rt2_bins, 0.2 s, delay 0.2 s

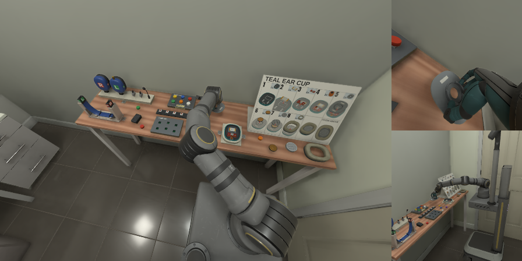R 618 176 827, 0 0 -100, 96 -29 0, 26, tips 13 14 91, 13 68 91, 5 37 53. Base. Camera 9 173 1476, 54 10 -83, 19 -98 0

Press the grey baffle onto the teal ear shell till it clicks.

0 116 117 132 128 128 100 220 128 128 128 128 128 128 128 128 128 128 128 128
